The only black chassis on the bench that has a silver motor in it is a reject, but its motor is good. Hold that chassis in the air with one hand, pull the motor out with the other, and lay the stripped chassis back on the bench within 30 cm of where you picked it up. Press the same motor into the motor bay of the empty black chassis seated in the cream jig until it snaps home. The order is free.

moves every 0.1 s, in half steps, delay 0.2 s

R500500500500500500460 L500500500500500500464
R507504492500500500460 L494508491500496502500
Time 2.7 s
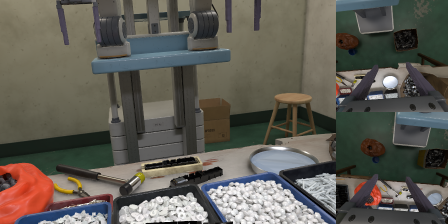C516 R442507460500600500598500519080e449416528 L563507478500600500598500519080e541416543

R517512482500498500467 L485520479503488505500
R530524467500496500500 L475536458506478511500
R543534454500494500500 L464550444508468517500
R553540442500494500500 L457560433508462521500
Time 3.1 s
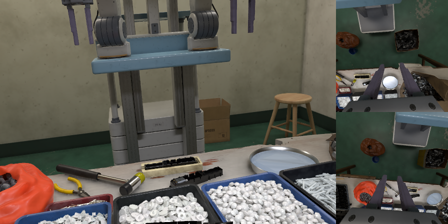C516 R443508458500600500598500519030e449416527 L561509476498600501597502522044e542416541

R560544436500494500500 L454566426511460522500
R561546432500492500500 L453566424511460522500
R563548431500492498500 L453566424511460522500
R563548431500492498500 L451566423508458521500
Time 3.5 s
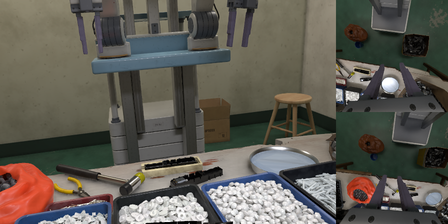C516 R452515449499600500597500523030e449417515 L554519465486599505590510543044e546419525

R563548431498492498500 L451566423508458521500
R563548431498492500500 L451566423508458521500
R563548431498492500500 L453566422509458523500
R563548431500494500500 L453566422509458523500
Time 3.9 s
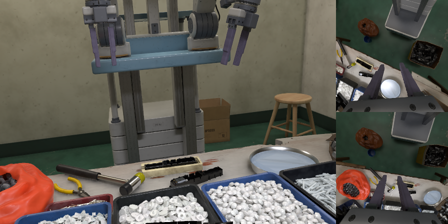C516 R463523437500600500596500528030e453421501 L546531452472596506574517564044e549426508

R563548431500494498500 L453564422511460522500
R563548431500492498500 L453564422511460522500
R563548431500492498500 L452564420509460523500
R564548433500492500500 L452564420509458523500
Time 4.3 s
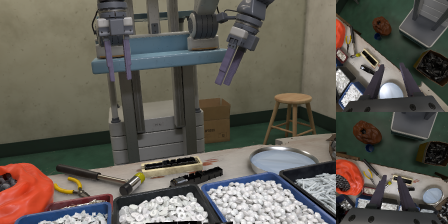C516 R473532425500600500595500531030e459428487 L538542438459591504554521581044e551437494

R564550433498492500500 L452564420508458521500
R562552434498492500500 L454564420510458520500
R562554434498492498500 L454564420508458521500
R560556434500492498500 L456564419509458523500
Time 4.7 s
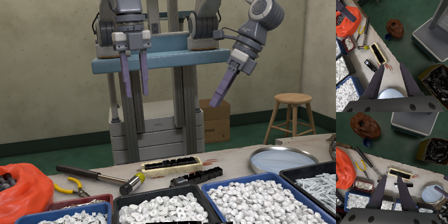C516 R484540413500600500593500536030e465438475 L529553425447585498530521593044e552449482

R558560437500492498500 L457560421509458523500
R553562442500492500500 L457556423511458522500
R548562447498492500500 L458550425511458522500
R542556456498494500500 L463544430509458523500
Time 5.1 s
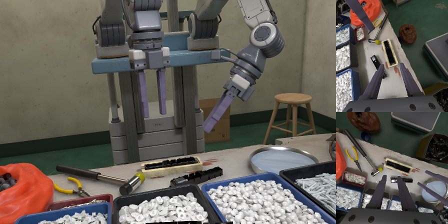C516 R494550402500600501591500540030e471452465 L522564411439578489504517599044e552464473

R531546465500494500500 L465538434508458521500
R522530477 L468530437508460521500
R512516487 L469524441508460521500
L475518450508464519500
